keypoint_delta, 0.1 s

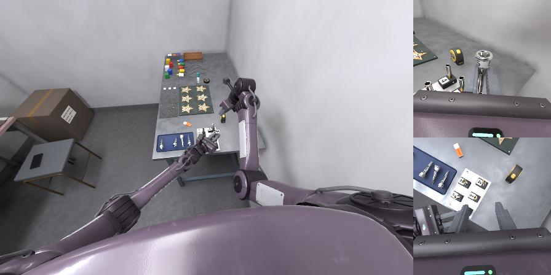R 96 515 538, -25 91 33, 76 -2 65, 47. L 58 651 476, 62 19 76, 77 1 -64, 13. Camera 1593, 0 82 58, 100 0 0

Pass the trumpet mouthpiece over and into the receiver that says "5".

R500500501 L500507501490500508511500491
